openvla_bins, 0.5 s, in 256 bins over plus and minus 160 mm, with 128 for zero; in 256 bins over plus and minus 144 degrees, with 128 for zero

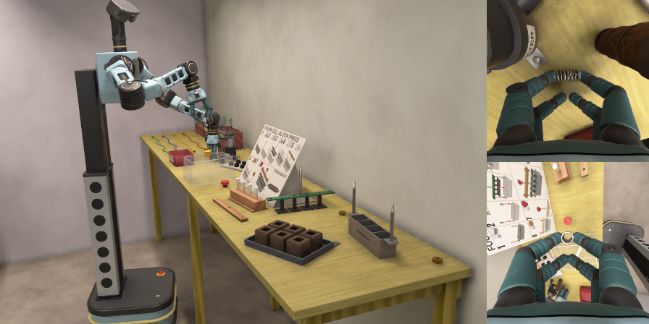R -172 -185 2031, 30 93 21, -93 33 -13, 11, tips 19 -14 131, 19 13 131, -19 6 128, -19 -6 128. L -162 -24 2630, 4 97 24, -28 24 -93, 26, tips 19 20 130, 19 -22 131, -19 -9 127, -19 9 127. Base. Camera 622, -4 -97 -24

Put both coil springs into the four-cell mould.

128 128 128 128 128 128 0 128 128 128 128 128 128 128 128 128 128 128 128 109 112 82 128 132 129 26 128 128 128 128 128 128 128 128 128 128 128 128 128 128 128
